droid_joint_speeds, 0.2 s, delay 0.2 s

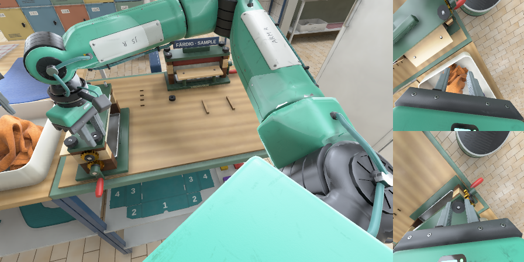R joints 109 32 -102 109 -76 83 -134, 523 -92 164, 1 1 -100, -49 87 0, 29. L joints 100 18 -83 76 97 -101 -105, 656 50 237, 0 0 -100, -27 96 0, 40. Torso joints 629. Base. Head -44 47. Camera 114 -56 534, 49 -47 -74, -69 -72 0

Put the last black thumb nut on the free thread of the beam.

[0.00, 0.00, 0.00, 0.00, 0.00, 0.00, 0.00, 0.64, 0.00, 0.00, 0.00, 0.00, 0.00, 0.00, 0.05, 0.64, 0.000, 0.000, 0.000, 0.00, 0.00, 0.00]
